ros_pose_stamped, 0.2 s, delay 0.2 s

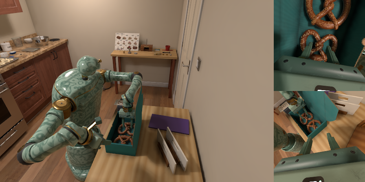R 498 -371 250, 23 63 -74, 94 -35 -1, 50. L 483 -63 50, 4 -22 -97, -98 -18 0, 46. Base. Camera 816 -810 842, -28 80 -53, 95 33 -1
right_pose: {position: {x: 0.4975, y: -0.3713, z: 0.2497}, orientation: {x: -0.768, y: -0.530, z: -0.294, w: 0.209}}
right_gripper: {position: 0.0500}
left_pose: {position: {x: 0.4831, y: -0.0633, z: 0.0501}, orientation: {x: 0.763, y: -0.636, z: 0.088, w: 0.071}}
left_gripper: {position: 0.0465}
base: {forward: 0.0000, left: 0.0000, turn_left: 0.000}

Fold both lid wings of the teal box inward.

right_pose: {position: {x: 0.4972, y: -0.3709, z: 0.2499}, orientation: {x: -0.768, y: -0.530, z: -0.294, w: 0.208}}
left_pose: {position: {x: 0.4666, y: -0.0431, z: 0.1337}, orientation: {x: 0.769, y: -0.605, z: 0.164, w: 0.125}}
base: {forward: 0.0001, left: 0.0000, turn_left: 0.000}
